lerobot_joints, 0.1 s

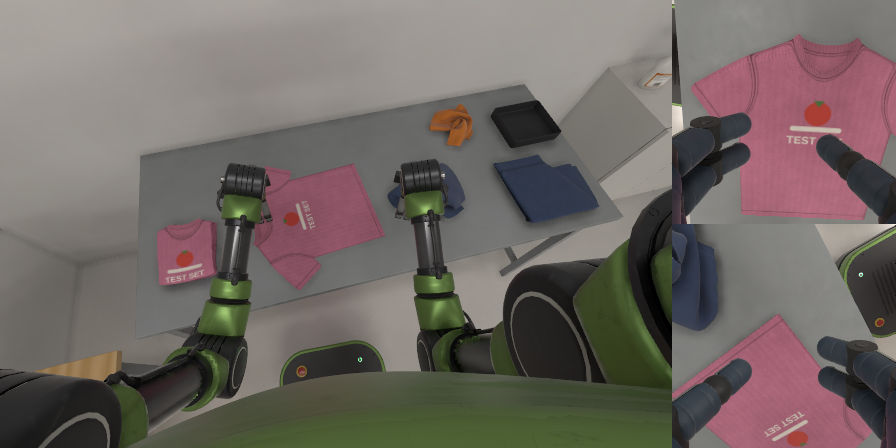R joints 4 -4 115 -13 -73 -161, 485 -272 256, 0 -1 -100, -91 41 0, 45, tips 0 -31 145, 12 31 147, -12 31 147. L joints -16 6 103 -15 -72 -158, 545 116 255, 0 -1 -100, 99 11 0, 45, tips 0 31 146, 12 -30 146, -12 -30 146. Torso joints 827. Base. Camera 87 -2 1012, 44 -8 -89, -18 -98 0
{"right_j1.pos": 4.4, "right_j2.pos": -4.2, "right_j3.pos": 114.7, "right_j4.pos": -13.2, "right_j5.pos": -72.6, "right_j6.pos": -160.9, "right_grip.pos": 36, "right_thumb_x.pos": 0.0, "right_thumb_y.pos": -31.1, "right_thumb_z.pos": 145.3, "right_index_x.pos": 11.5, "right_index_y.pos": 30.8, "right_index_z.pos": 146.8, "right_middle_x.pos": -11.5, "right_middle_y.pos": 30.8, "right_middle_z.pos": 146.8, "left_j1.pos": -16.4, "left_j2.pos": 6.1, "left_j3.pos": 103.1, "left_j4.pos": -15.0, "left_j5.pos": -72.0, "left_j6.pos": -157.5, "left_grip.pos": 35, "left_thumb_x.pos": 0.0, "left_thumb_y.pos": 31.2, "left_thumb_z.pos": 145.6, "left_index_x.pos": 11.5, "left_index_y.pos": -30.4, "left_index_z.pos": 146.4, "left_middle_x.pos": -11.5, "left_middle_y.pos": -30.4, "left_middle_z.pos": 146.4, "t1.pos": 827.2, "forward.pos": 0.0, "left.pos": 0.0, "turn_left.pos": 0.0}

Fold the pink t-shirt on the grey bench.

{"right_j1.pos": 5.0, "right_j2.pos": -4.0, "right_j3.pos": 114.2, "right_j4.pos": -12.7, "right_j5.pos": -72.4, "right_j6.pos": -161.4, "right_grip.pos": 36, "right_thumb_x.pos": 0.0, "right_thumb_y.pos": -31.4, "right_thumb_z.pos": 145.4, "right_index_x.pos": 11.5, "right_index_y.pos": 30.7, "right_index_z.pos": 146.9, "right_middle_x.pos": -11.5, "right_middle_y.pos": 30.7, "right_middle_z.pos": 146.9, "left_j1.pos": -16.7, "left_j2.pos": 6.5, "left_j3.pos": 102.6, "left_j4.pos": -15.3, "left_j5.pos": -72.1, "left_j6.pos": -157.2, "left_grip.pos": 36, "left_thumb_x.pos": 0.0, "left_thumb_y.pos": 31.3, "left_thumb_z.pos": 145.0, "left_index_x.pos": 11.5, "left_index_y.pos": -30.1, "left_index_z.pos": 146.5, "left_middle_x.pos": -11.5, "left_middle_y.pos": -30.1, "left_middle_z.pos": 146.5, "t1.pos": 827.1, "forward.pos": 24.3, "left.pos": -35.8, "turn_left.pos": 4.2}
